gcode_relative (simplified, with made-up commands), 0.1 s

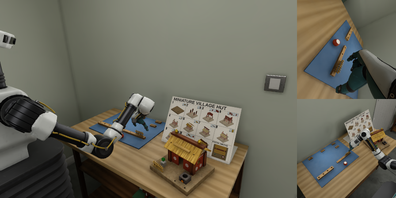R 602 -221 113, 36 -1 -93, 5 100 1, 58, tips 15 -3 124, 15 97 125, 6 43 74, -10 40 66, -21 39 60. Base. Camera -195 -898 665, 75 57 -33, 59 -81 -5

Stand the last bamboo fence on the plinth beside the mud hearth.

G91 G1 X8.3 Y12.4 Z-7.9 A-0.2 B-0.1 C0.3 S57.4
